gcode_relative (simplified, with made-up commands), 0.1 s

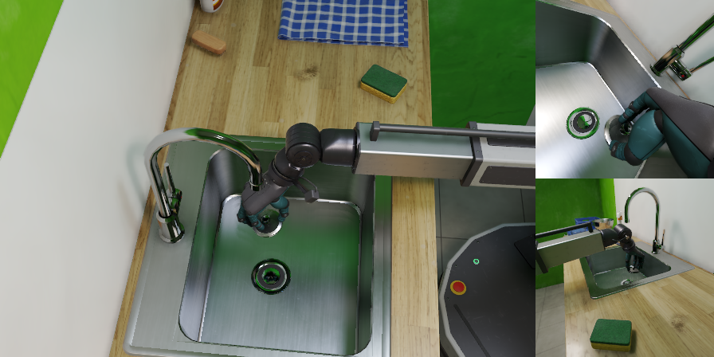R 750 -278 143, -11 6 -99, 98 -14 -11, 39, tips 16 17 122, 21 63 122, 4 80 123, -12 67 120, -28 70 108. Camera 1013 427 1422, -20 -52 -83, -91 41 -3

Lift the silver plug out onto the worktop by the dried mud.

G91 G1 X-11.5 Y-16.0 Z14.4 A0.0 B-0.6 C-1.6 S23.4
